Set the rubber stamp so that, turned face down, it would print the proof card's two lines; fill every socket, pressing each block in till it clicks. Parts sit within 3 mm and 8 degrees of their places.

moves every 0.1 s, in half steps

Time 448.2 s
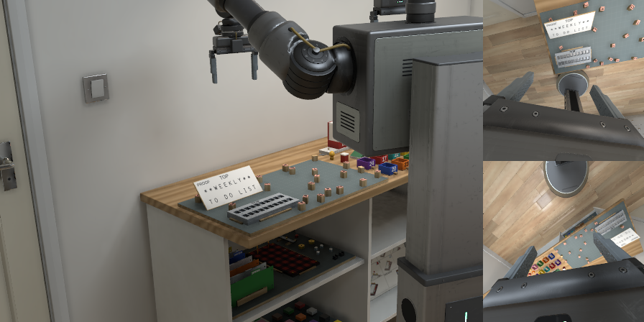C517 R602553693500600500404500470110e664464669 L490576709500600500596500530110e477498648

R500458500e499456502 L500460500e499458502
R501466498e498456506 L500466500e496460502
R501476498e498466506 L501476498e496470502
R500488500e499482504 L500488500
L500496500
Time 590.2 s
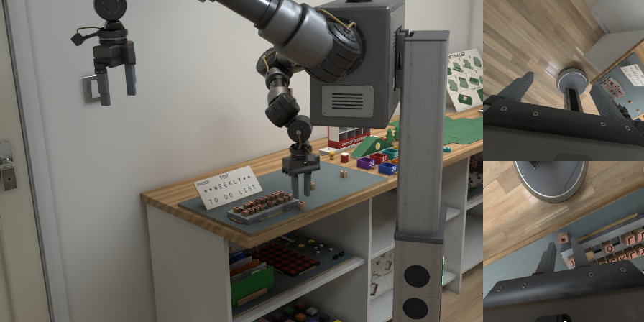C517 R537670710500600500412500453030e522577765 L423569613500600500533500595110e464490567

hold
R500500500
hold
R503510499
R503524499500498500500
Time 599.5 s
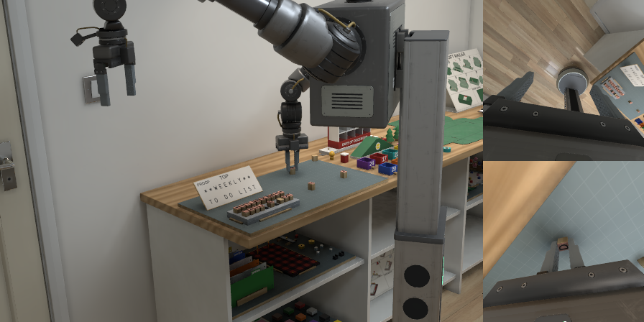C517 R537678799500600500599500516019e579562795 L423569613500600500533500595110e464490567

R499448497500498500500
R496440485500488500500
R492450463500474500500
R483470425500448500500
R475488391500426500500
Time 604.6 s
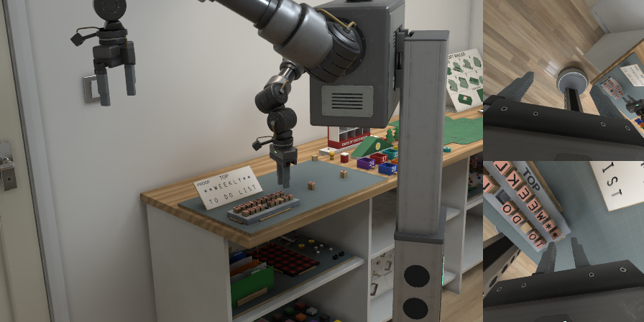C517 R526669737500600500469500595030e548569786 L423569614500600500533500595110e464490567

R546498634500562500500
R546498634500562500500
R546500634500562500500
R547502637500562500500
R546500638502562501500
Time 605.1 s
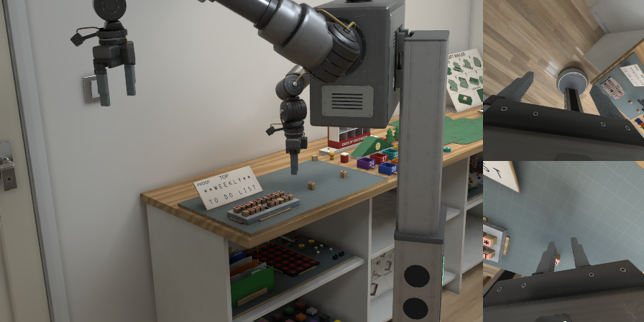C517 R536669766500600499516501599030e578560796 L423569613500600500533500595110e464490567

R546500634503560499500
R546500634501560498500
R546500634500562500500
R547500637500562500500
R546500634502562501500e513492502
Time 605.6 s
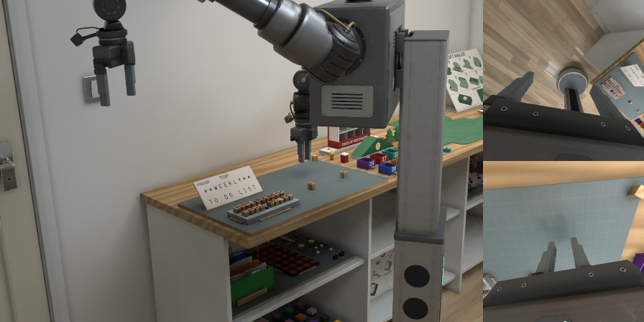C517 R549669803500600499567500574030e592555797 L423569613500600500533500595110e464490567

R545500633502560501500
R546500631502560501500
R543504624501556498500
R533506593501542498500
R519508561501528498500
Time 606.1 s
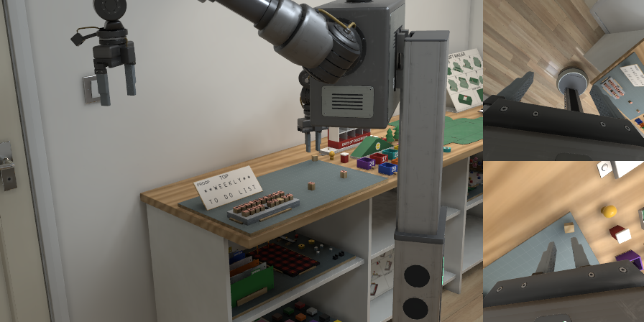C517 R560670833500600499594500535030e588558796 L423569613500600500533500595110e464490567

R510506528
hold
R501500498502500501500
R501500498
hold
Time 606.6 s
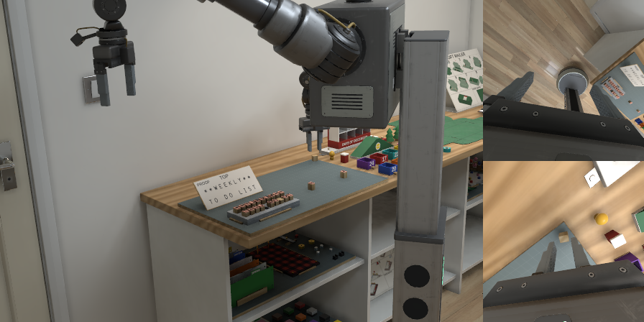C517 R561670836500600500596500529030e587560796 L423569613500600500533500595110e464490567

hold
R499516502
R501532503
R500536500
R502528501
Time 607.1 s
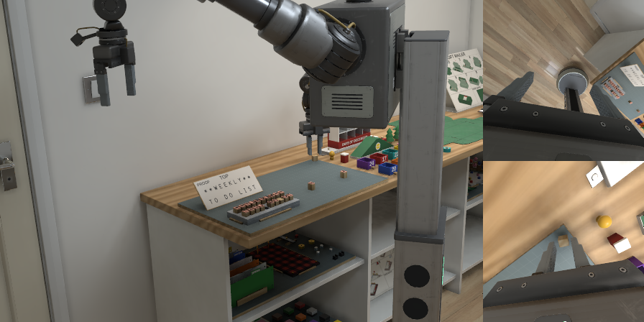C517 R561675837500600500596500530030e584563795 L423569613500600500533500595110e464490567

R500518500
R502510501500502500480
hold
hold
hold
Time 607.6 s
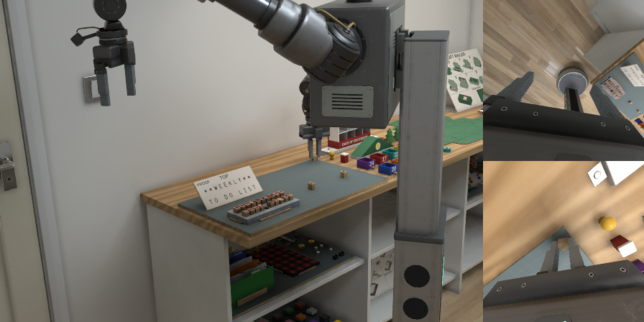C517 R561678837500600500596500529019e583566795 L423569613500600500533500595110e464490567

R500496500
R500472500
R499448497
R494438484500504500500
R487448462500508500500
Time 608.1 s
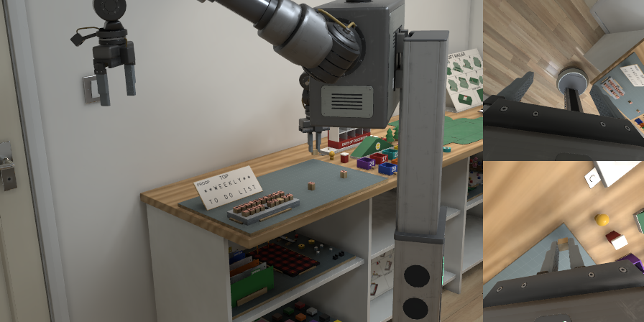C517 R561670836500600500596500528019e588559796 L423569613500600500533500595110e464490567

R472468427498516499500
R461488398498524499500
R452500379498530499500
R450500371500532500500e502490501
R450500368499532502500e490500500
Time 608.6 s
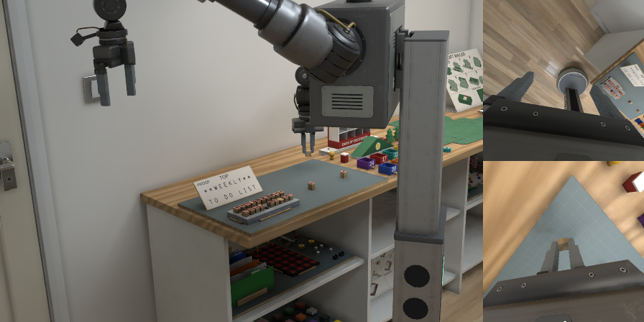C517 R553666816500600500599499511019e594554797 L423569613500600500533500595110e464490567

R450498368499532502500e480504501
R451502367498532499500
R450500368498532499500
R449500370498532499500
R449500370500532500500
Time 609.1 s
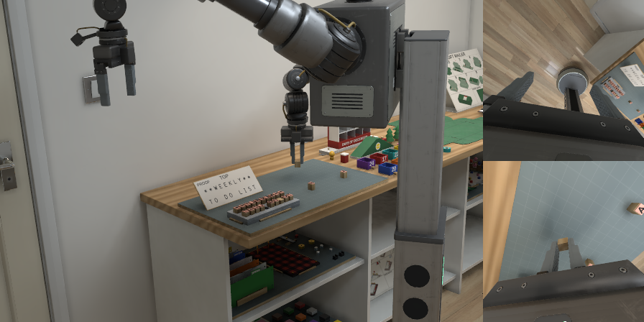C517 R539666781500600500598500482019e585558796 L423569613500600500533500595110e464490567

R450500368500534500500
R451500369499534502500e407540480
R453500371498532499500e394538474
R450500371498532499500
R450500368500532500500
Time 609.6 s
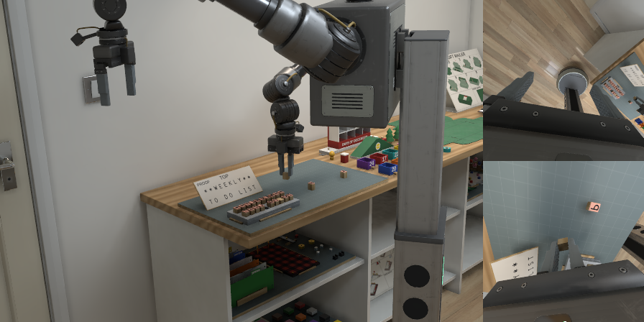C517 R527666749500600500590500456019e561568791 L423569613500600500533500595110e464490567

R449500370500532500500
R450500368500532500500e362528425
R451500369498534499500e353504414
R452500375500532500500e360496404
R453502381500530500500e379498397
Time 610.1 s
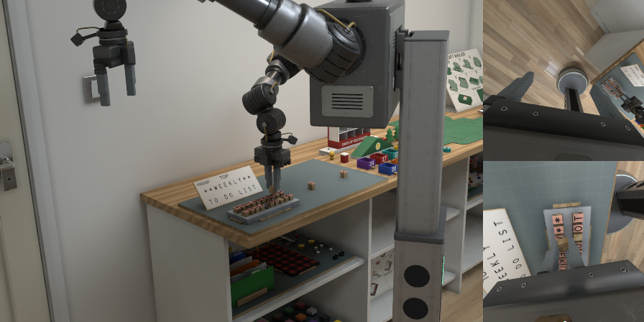C517 R515666718500600500575500434019e528574772 L423569613500600500533500595110e464490567

R466506409500524500500e412496416
R478508441500516500500e445496443
R490506472
hold
hold
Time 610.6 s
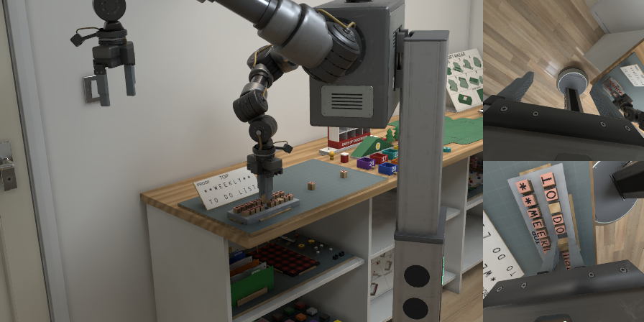C517 R509668704500600500567500425019e515574759 L423569613500600500533500595110e464490567

hold
R500500500500502500500
hold
hold
hold
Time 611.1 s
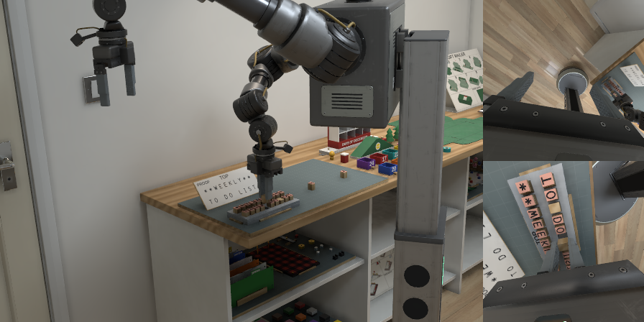C517 R509668704500600500566500425019e515574759 L423569613500600500533500595110e464490567

R502512504
R504526505
R502530504
R500524500
R498518499
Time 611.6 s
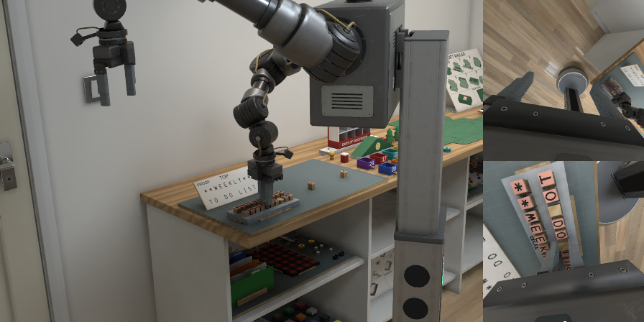C517 R510673704500600500566500425019e517577759 L423569613500600500533500595110e464490567

R499516497
R500514500
R500514500
R502514501
R502516501
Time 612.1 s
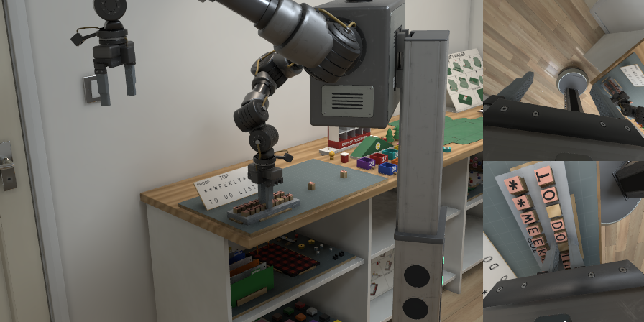C517 R509675704500600500566500425019e517579759 L423569613500600500533500595110e464490567

hold
hold
hold
R502508501498500499510
R502502501500500500511
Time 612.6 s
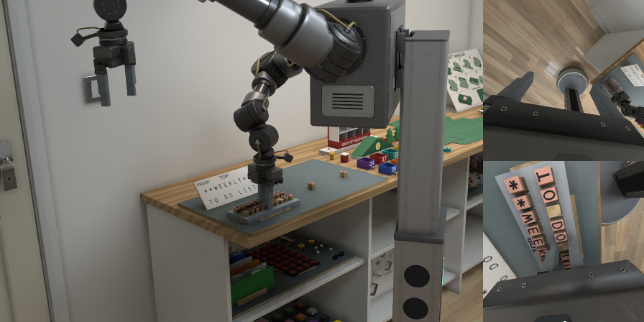C517 R509675704500600500566500425019e518579759 L423569613500600500533500595110e464490567

R502500501
R500500500500500500500
hold
R501496498
R501480498
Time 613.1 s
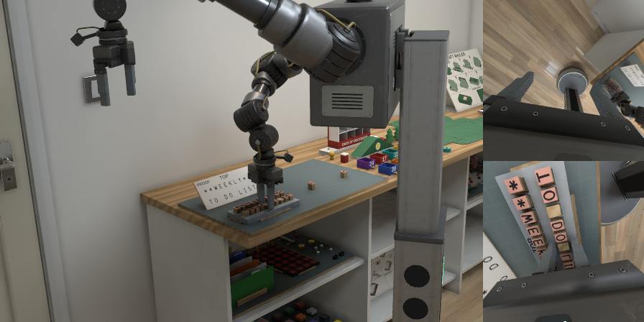C517 R510675704500600500566500425030e518579759 L423569613500600500533500595110e464490567

R500456500500500500530
R497410501e471426507
R499370502e456382504
R500350500e450344499
R503362499e463352494
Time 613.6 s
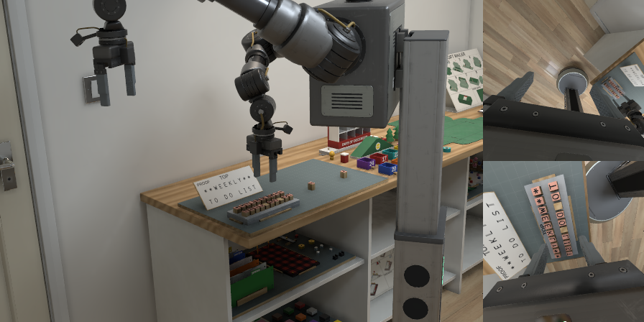C517 R509649704499600500566500425060e511559760 L423569613500600500533500595110e464490567

R503410499e480402494
R502462501
hold
hold
hold
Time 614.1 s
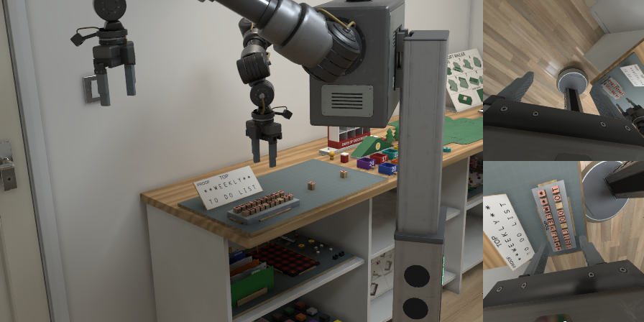C517 R509641705500600500566500425060e508546759 L423569614500600500533500595110e464490567

R501500498
hold
hold
hold
hold
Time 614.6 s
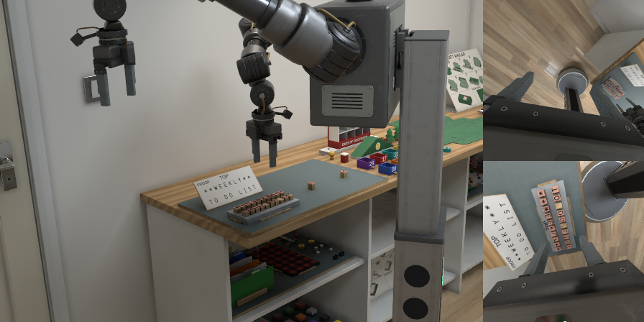C517 R510641704500600500566500425060e508546759 L423569613500600500533500595110e464490567

hold
hold
hold
hold
hold
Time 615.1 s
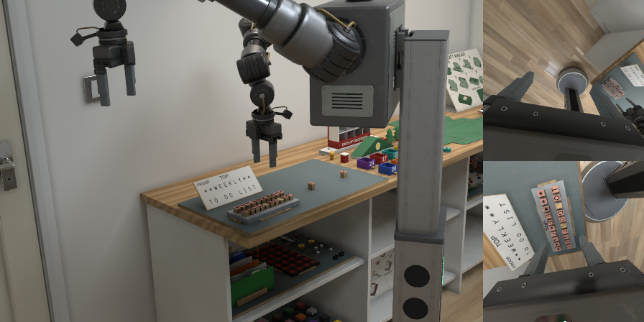C517 R510641704500600500566500425060e508546759 L423569613500600500533500595110e464490567

hold
hold
hold
hold
hold
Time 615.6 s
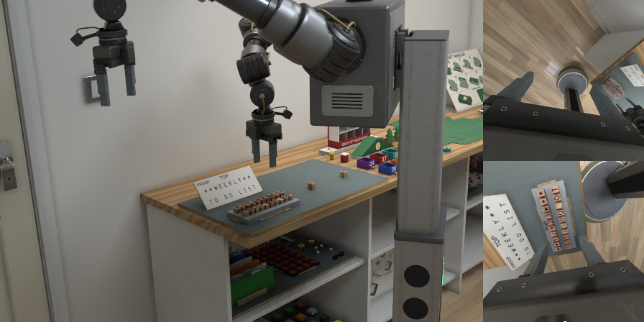C517 R510641704500600500566500425060e508546759 L423569613500600500533500595110e464490567

done
